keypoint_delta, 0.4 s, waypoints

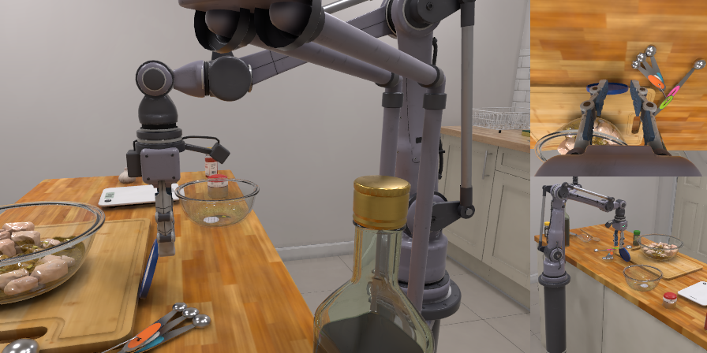R -152 244 574, 0 100 0, 21 0 -98, 40. Camera 352, 0 25 97, 100 0 0

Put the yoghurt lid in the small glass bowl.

R496503499501500494499500502
